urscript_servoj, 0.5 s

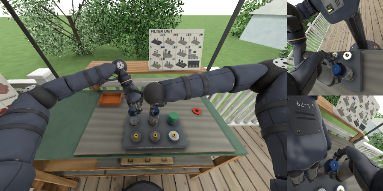R joints 106 20 -102 119 67 -95 118, 469 -37 1018, 1 1 -100, 94 -34 1, 42, tips 15 18 124, 24 76 125, 6 75 125, -10 40 66, -22 39 60. L joints 86 32 -81 89 124 -90 -79, 460 77 1017, 0 -1 -100, 74 67 -1, 42, tips 15 -18 124, 24 -75 125, 6 -75 125, -10 -40 66, -21 -39 60. Torso joints 691. Base. Head 3 42. Camera 135 5 1410, 74 4 -67, 5 -100 0
servoj([1.8503, 0.3572, -1.7747, 2.0779, 1.1675, -1.6505, 2.0618]) # right
rq_move(142) # right
set_thumb([0.015, 0.018, 0.124]) # right
set_index([0.024, 0.076, 0.125]) # right
set_middle([0.006, 0.075, 0.125]) # right
set_ring([-0.010, 0.040, 0.066]) # right
set_little([-0.022, 0.039, 0.060]) # right
servoj([1.5077, 0.5598, -1.4195, 1.5503, 2.1598, -1.5661, -1.3841]) # left
rq_move(142) # left
set_thumb([0.015, -0.018, 0.124]) # left
set_index([0.024, -0.075, 0.125]) # left
set_middle([0.006, -0.075, 0.125]) # left
set_ring([-0.010, -0.040, 0.066]) # left
set_little([-0.021, -0.039, 0.060]) # left
set_torso([0.691])
set_base([0.000, 0.000, 0.0000])
set_head([0.0510, 0.7320])

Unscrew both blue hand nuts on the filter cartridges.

servoj([1.8499, 0.3516, -1.7744, 2.0730, 1.1766, -1.6593, 2.0653]) # right
rq_move(147) # right
set_thumb([0.015, 0.019, 0.124]) # right
set_index([0.023, 0.076, 0.125]) # right
set_middle([0.006, 0.073, 0.125]) # right
set_ring([-0.010, 0.040, 0.065]) # right
set_little([-0.021, 0.039, 0.060]) # right
servoj([1.5119, 0.5512, -1.4250, 1.5447, 2.1562, -1.5766, -1.3846]) # left
rq_move(147) # left
set_index([0.024, -0.073, 0.125]) # left
set_middle([0.007, -0.073, 0.125]) # left
set_ring([-0.010, -0.041, 0.066]) # left
set_base([0.000, 0.000, -0.0002])
